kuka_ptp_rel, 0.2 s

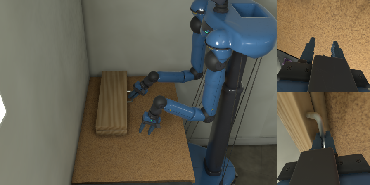R joints -17 -10 112 -13 -62 108, 509 -132 878, 67 0 -74, -74 -1 -67, 12. L joints 10 -7 129 3 -102 -99, 432 266 936, 34 0 -94, -94 -1 -34, 44. Torso joints 711. Base. Camera 515 1512 2154, -3 -80 -60, -100 3 1

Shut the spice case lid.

R: PTP_REL {A1 -0.18, A2 0.00, A3 -0.31, A4 -0.17, A5 0.27, A6 0.27}
R: GRIP(9.1)
